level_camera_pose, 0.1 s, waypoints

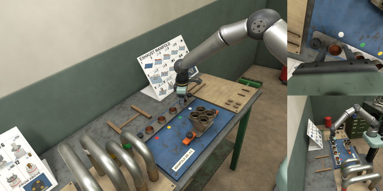R 120 647 787, 0 100 0, -30 0 -95, 58. Base. Camera 675, -10 58 81, 99 16 0
R530662447500600500470500405058 B500500500

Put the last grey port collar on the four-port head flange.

R530662447500600500470499405055
